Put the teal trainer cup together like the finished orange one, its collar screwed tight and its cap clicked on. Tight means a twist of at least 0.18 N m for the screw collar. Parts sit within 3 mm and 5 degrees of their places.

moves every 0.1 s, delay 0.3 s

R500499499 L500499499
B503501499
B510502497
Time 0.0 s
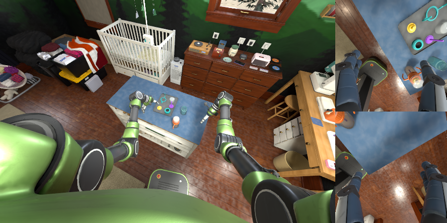C557 R588699369501599513577491564126t500425646i512574647m488574647e577632290 L466699392503599512585491552126t500575645i512426647m488426647e452646289

B520504495
B530506492
B538508490
B543510488
B546510487
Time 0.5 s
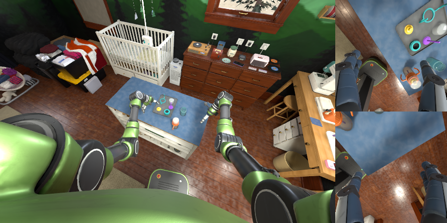C556 R588699371501599513577491564126t500425646i512574647m488574647e577632292 L466698394503599512585491552126t500575645i512426647m488426647e452646291

B548510487
B546510488
B542509489
B536508490
B529506492
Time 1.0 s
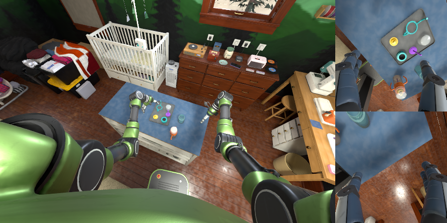C557 R588699369501599512577491564126t500425646i512574647m488574647e577632287 L466699392503599512585491552126t500575645i512426647m488426647e452646286

B520504494
B510502497
hold
hold
hold
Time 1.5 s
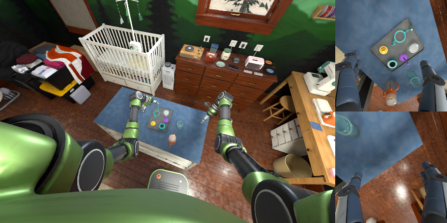C557 R588699368501599512577491564126t500425646i512574647m488574647e577633287 L466699391503599512585492552126t500575645i512426647m488426647e452646286

hold
R500501502
hold
hold
hold
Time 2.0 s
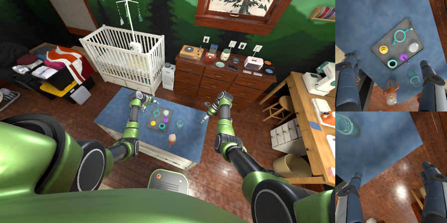C557 R588699370501599513577491564126t500425646i512574647m488574647e577632291 L466699393503599512585491552126t500575645i512426647m488426647e452646291

hold
R495497497504499501500t500506500i500494500m500494500 L500499498503501501500t500494500i500506500m500506500
R490496498509498502500t500512500i500488500m500488500 L501500499507503502500t500488500i500512500m500512500
R480493498517496505500t500511500i500489500m500489500 L502502499513506505500t500488500i500512500m500512500
R471490496524494507500t500511499i500490499m500490499 L503502498519509507500t500489500i500511500m500511500
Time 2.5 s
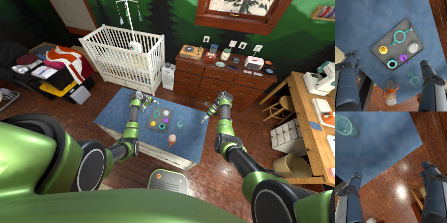C557 R588699369501599513577491564126t500425646i512573647m488573647e577632290 L466699392503599512585491552126t500575645i512426647m488426647e452646289

R462487494530492509500t500505500i500499500m500499500 L503504497524512509500t500489500i500511500m500511500
R456485493535492509500t500508501i500494501m500494501 L503504497528514510500t500489500i500511500m500511500
R453484493538493509500t500503500i500497500m500497500 L503505497530514511500t500489500i500511500m500511500
R451484494539494509500t500504500 L503506498531514511500t500489500i500511500m500511500
R449484495539496508500i500497499m500497499 L503507499531514511500t500489500i500511500m500511500
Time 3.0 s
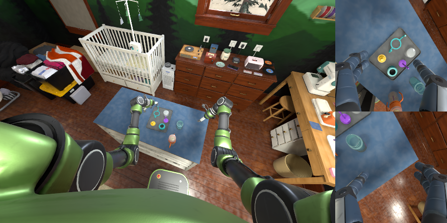C557 R577696369491591541573478565103t500441646i512560647m488560647e573642276 L467700392497594535591488539095t500557646i512444647m488444647e452649281

R448485496539497507500t500508500i500495500m500495500 L503507500531515511500t500489500i500511500m500511500
R446485496539500506500t500520500i500485501m500485501 L504508501531515511500t500489500i500512500m500512500
R444484495539502505500t500499500i500499500m500499500 L504509501531514511500t500488500i500512500m500512500
R444484495537504504500i500503499m500503499 L504510501529513511500t500488500i500512500m500512500
R448485495534506503500i500507499m500507499 L503509501526511510500t500491498i500506499m500506499
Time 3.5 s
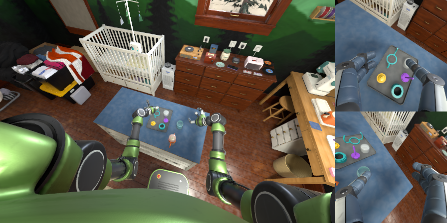C557 R556688369478554581573454551088t500448646i512553647m488553647e564651250 L469702394496569572599492513063t500540646i512461647m488461647e453652267

R458488495527506502500t500495499 L503508502520509508500t500497500i500503500m500503500
R470492496519505502500 L503506502514506505500t500493498i500505499m500505499
R483496498511503501500 L503503501508504503500t500485496i500512497m500512497
Lt500497499i500503499m500503499
R498500499 Lt500505502i500498501m500498501
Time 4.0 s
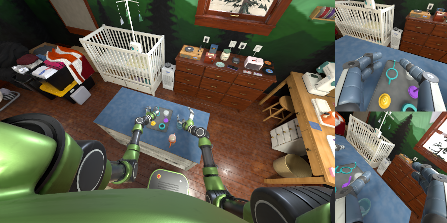C557 R534681368482509598578440520091t500446646i512553646m488553646e562652232 L471706396502538593600504496038t500528645i512472647m488472647e453652264

hold
hold
Lt500502500
hold
R500499499
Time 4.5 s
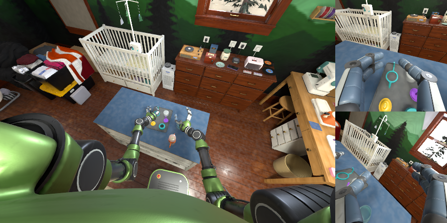C557 R531680367484502599578440514092t500445645i512554646m488554646e562652230 L471706396504533594600506494032t500525645i512476646m488476646e453652265

L500498499
hold
R500499498
hold
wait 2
L500500499
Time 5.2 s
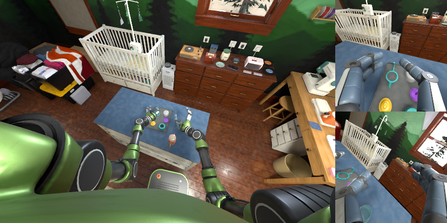C557 R531680367484502599578440514092t500445645i512554646m488554646e562652230 L471706396504533594600506494035t500527645i512475647m488475647e453652265

R500503499e500504501 L500504499e500504501
R500510499e500511501 L500510499e500511501
R500519499e500519501 L500519499e500519501
R500527499e500524501 L500526499e500524502
R500530499e500526502 L500530499e500526503
R500530499e500526501 L500530499e500526503
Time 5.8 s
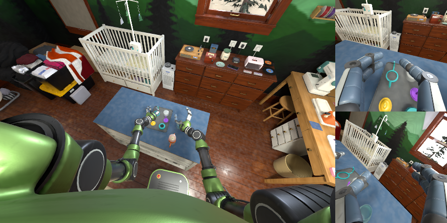C557 R531681367484502599578440514092t500445645i512554646m488554646e562652230 L471706396504533594600506494035t500527645i512475647m488475647e453651265

R500527499e500526501 L500528499e500526502
R500525499e500526501 L500525499e500526501
R500525499e500526501 L500524499e500526500
R500525499e500526500 L500524499e500526500
R500526499e500526500 L500525499e500526500
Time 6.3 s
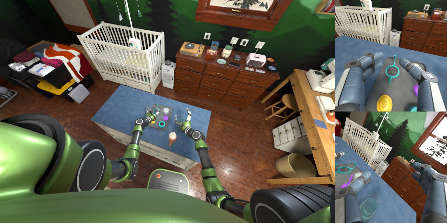C557 R531682367484502599578440514092t500445645i512554646m488554646e562651230 L471708396504533594600506494035t500527645i512475647m488475647e453651266

R500524499e500526500 L500524499e500526500
R500519499e500526499 L500520499e500526498
R500511499e500519499 Le500519497
hold
hold
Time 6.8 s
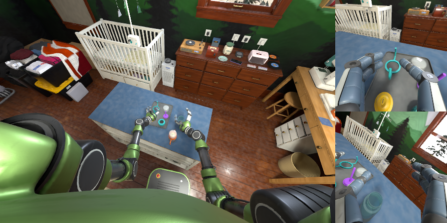C557 R531682367484502599578440514092t500445645i512554646m488554646e562651230 L471708396504533594600506494035t500527645i512475647m488475647e453651266

hold
L500505501t500498500i500503500m500503500
L500510504t500495500i500505500m500505500
L500517507i500505500m500505500
L499522507t500495500i500505500m500505500
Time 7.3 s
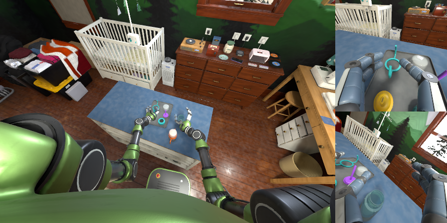C557 R531680367484502599578440514092t500445645i512554646m488554646e562652230 L471706396504533594600506494035t500527645i512475647m488475647e453652265

L499523503t500495500i500505500m500505500
L498522498t500495500i500505500m500505500
L499517495t500495500i500505500m500505500
L499513495t500495500i500505500m500505500
Lt500495500i500505500m500505500
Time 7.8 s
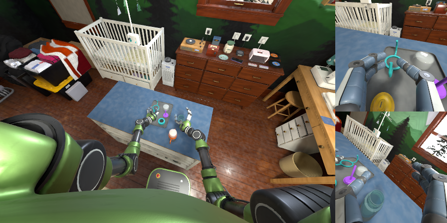C557 R531680367484502599578440514092t500445645i512554646m488554646e562652230 L471714398504533594600506494021t500520645i512482647m488482647e453651271

Lt500495500i500505500m500505500
Lt500495500i500505500m500505500
Lt500495500i500506500m500506500
Lt500499500i500501500m500501500
Lt500496498i500504498m500504498
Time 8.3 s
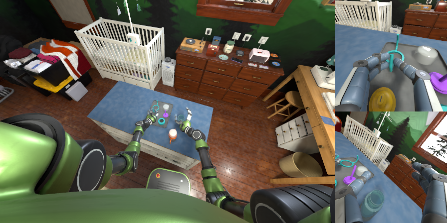C557 R531680367484502599578440514092t500445645i512554646m488554646e562652230 L470718397504533594600506494008t500513645i512488647m488488647e452651274

Lt500492496i500506497m500507497
Lt500489495i500509496m500509496
Li500508496
Li500509496m500509496
L500497499
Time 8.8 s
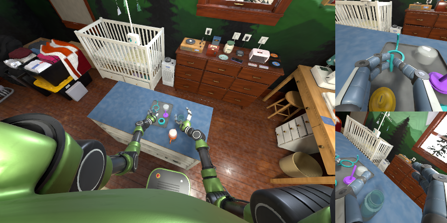C557 R531680367484502599578440514092t500445645i512554646m488554646e562652230 L470718397504533594600506494003t500511645i512490647m488490647e452651274

L500492499i500508497
L503482499497500499500
L507468499492501497500
L512454498484502495500
L516445497477503493500
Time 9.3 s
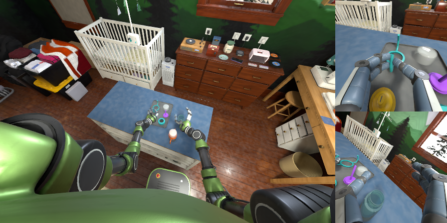C557 R531680367484502599578440514092t500445645i512554646m488554646e562652230 L470717397504534594600506494003t500511645i512491647m488491647e453651273

L519441497471504492500
L522439497466504491500
L525439498463504490500
R500500499 L527442497462504490500
L528445497462504490500
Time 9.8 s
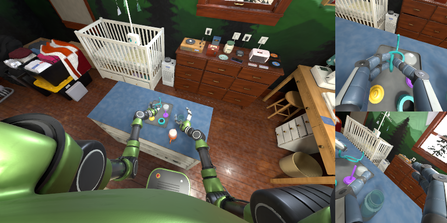C557 R531680367484502599578440514092t500445645i512554646m488554646e562652230 L477698396512558581599495489003t500511645i512491647m488491647e453652267

L530448496462505490500
L532452496462505489500
L535458496463505489500
L539466496463505489500
L543476495464505489500
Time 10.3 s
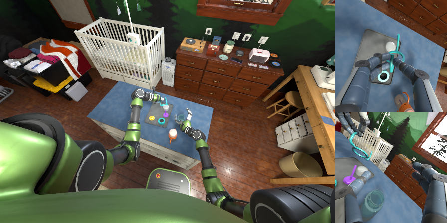C557 R531680367484502599578440514092t500445645i512554646m488554646e562652230 L489675394526588540596475492003t500511645i512491647m488491647e454647286

L547486494466505490500
L548498493471504491500
L545507493477503493500
L535511494485502495500
L523509496491501497500
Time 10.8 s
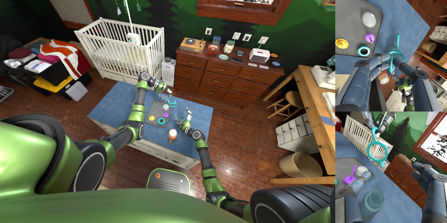C557 R531680367484502599578440514092t500445645i512554646m488554646e562652230 L506665392541590489591459503003t500511645i512491647m488491647e458635310

L512505497
R500499499
hold
hold
hold
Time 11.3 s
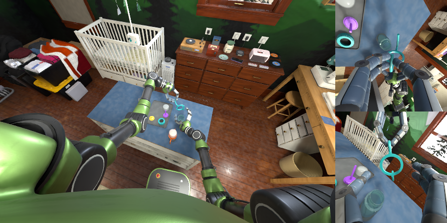C557 R531680367484502599578440514092t500445645i512554646m488554646e562652229 L518668390546584472589455509003t500511645i512491647m488491647e463628318

R500500503t500505500i500495500m500495500
R500500507
R499500514500499500500t500505500i500495500m500495500
R498500518t500505500i500495500m500495500
R498500520t500505500i500495500m500495500
R498500519t500505500i500495500m500495500
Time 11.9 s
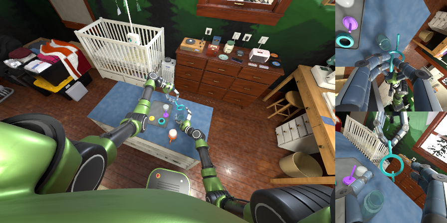C557 R531680368484502599578440514084t500449645i512550646m488550646e562652231 L518668390546584472589455509003t500511645i512491647m488491647e463628318

R498500515t500505500i500495500m500495500
R498499511t500505500i500495500m500495500
Rt500505500i500495500m500495500
Rt500505500i500495500m500495500
Rt500505500i500495500m500495500
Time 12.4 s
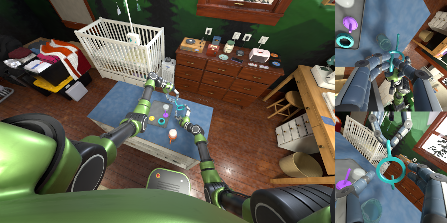C557 R530681376483502599578440515072t500455645i512544646m488544646e561652239 L518668390546584472589455509003t500511645i512491647m488491647e463628318

Rt500501500i500495500m500499500
Rt500503500i500498500m500498500
Rt500508499i500495500m500495500
Rt500512498i500492499m500491499
Rt500512498
Ri500490499m500490499
hold
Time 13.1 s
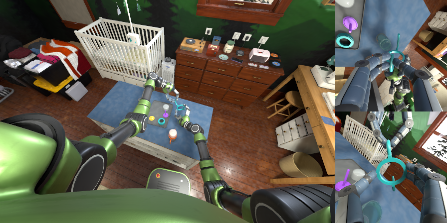C557 R530681377483503599578440515061t500461645i512539647m488539647e561652240 L518668390546584472589455509003t500511645i512491647m488491647e463628318

Lt500495498i500504498m500504498
Lt500501500i500501500m500501500
Lt500502500i500499500m500499500
L499499500t500503500i500497500m500497500
R500498499498500500500 L499497500t500503500i500496500m500496500
R500496499495501500500 L498495501t500507500i500491500m500491500
R500491499488503501500 L495492502503500500500t500513500i500486500m500486500
R500486498480505502500 L491489506507500500500t500511500
R500482498472508503500 L487488510513500500500
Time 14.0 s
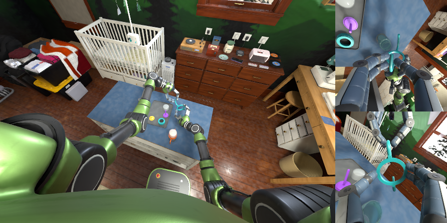C557 R530681377483504599578440516060t500462645i512538647m488539647e561652240 L518668390546584472589455509010t500515645i512487647m488487647e463627318

R501481497467510503500 L484489514520500500500
R502481497463511503500 L483493516527501500500i500499500
R503483498462511503500 L482498515532501500500
R503485498462511503500 L483504513534501500500
R503489498462511503500 L484509509535500500500
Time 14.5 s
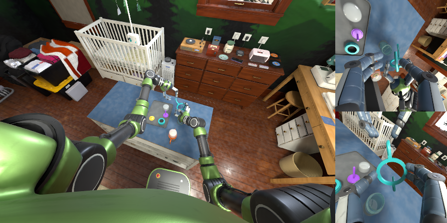C557 R530676377491536593582450528060t500462645i512538647m488539647e560652243 L513664394546588486589454501035t500527645i512474647m488474647e461629317

R503492498462511504500 L485514505535500500500
R503496498462510504500 L485518501535501500500
R503502498463510504500 L486523497535501500500
R503509497463510503500 L487527493536501500500
R503519497465509503500 L488532488536500500500
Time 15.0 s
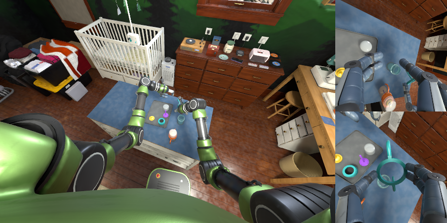C557 R532672375501580561589472536060t500462645i512538647m488539647e558648263 L506667400546584530589459478035t500527645i512474647m488474647e458639304

R504530497468508503500 L489536485536500500500
R504540496474507503500 L489541480536500501500
R504547496481505502500 L490546477536501501500
R503547496489503501500 L492548474534501500500
R502544497495502500500 L493547474531501500500
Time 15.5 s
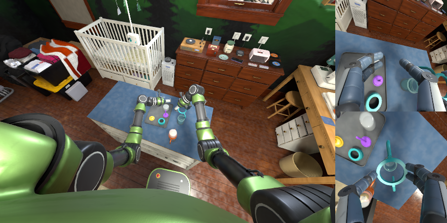C557 R533680374502599514594494532060t500462645i512538647m488539647e557638285 L501680398546558567588476460035t500527645i512474647m488474647e455648283

R501536498 L494540477526500500500
R501526499 L495530482520500501500
R500515499 L497518488513500501500
L499508493
R500502498
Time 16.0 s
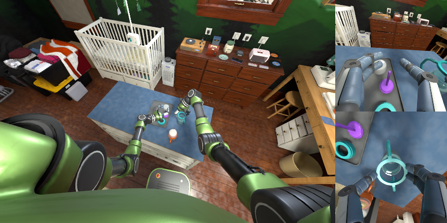C557 R534697373501600499596499529060t500462645i512538647m488539647e557633292 L498697390547527584588494453035t500527645i512474647m488474647e454651270

hold
L501499499
hold
hold
hold
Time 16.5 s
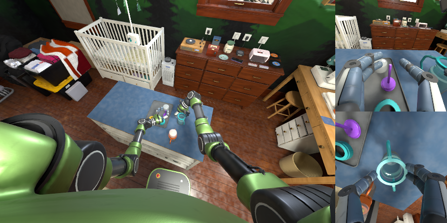C557 R534702373501600500596499529060t500462645i512538647m488539647e557633292 L497701387547517587588500453035t500527645i512474647m488474647e453651270

L501502502t500496500i500505500m500505500
R501501499 L503506504t500495500i500506500m500506500
R501503499 L504513507
R501506499 L504519507t500495500i500506500m500506500
R500508499 L503521506t500495500i500506500m500506500
R500509499 L501521501t500495500i500506500m500506500
R500509499 L500516498499500499500t500495500i500506500m500506500
